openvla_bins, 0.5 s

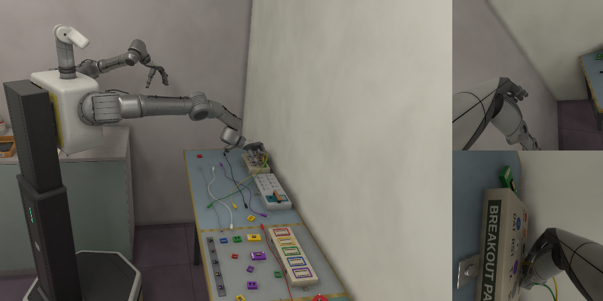R 195 62 1917, 54 81 -23, 74 -33 59, 0, tips 18 39 121, 20 59 122, 7 49 68, -11 47 60. L -384 -368 2070, -6 90 42, -71 26 -66, 104, tips 9 10 133, 25 -112 135, 7 -113 135, -11 -113 131. Base. Camera 901, 5 -90 -42

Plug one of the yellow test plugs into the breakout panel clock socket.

127 124 127 125 127 131 1 128 128 128 128 128 128 128 128 128 128 128 128 128 128 128 128 128 128 255 128 128 128 128 128 128 128 128 128 128 128 128 128 128 128
